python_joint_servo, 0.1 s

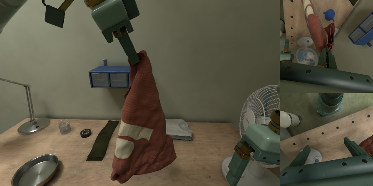R joints 107 61 -71 129 -111 131 -148, 336 -233 1135, -5 10 -99, 11 99 9, 103. L joints 128 22 -63 89 140 -122 37, 462 36 1370, 46 -34 -82, 88 25 40, 4. Torso joints 325. Base. Head 3 22. Camera 164 5 1399, 93 5 -37, 5 -100 0
right.servo_j([1.868, 1.068, -1.231, 2.251, -1.936, 2.278, -2.578])
right.gripper.move(0.103)
left.servo_j([2.227, 0.376, -1.107, 1.549, 2.436, -2.129, 0.650])
left.gripper.move(0.004)
torso.move(0.325)
base.move(0.000, 0.000, 0.000)
head.move(0.053, 0.382)

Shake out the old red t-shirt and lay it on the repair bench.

right.servo_j([1.811, 1.069, -1.174, 2.208, -1.863, 2.224, -2.481])
right.gripper.move(0.100)
left.servo_j([2.255, 0.390, -1.154, 1.536, 2.443, -2.103, 0.764])
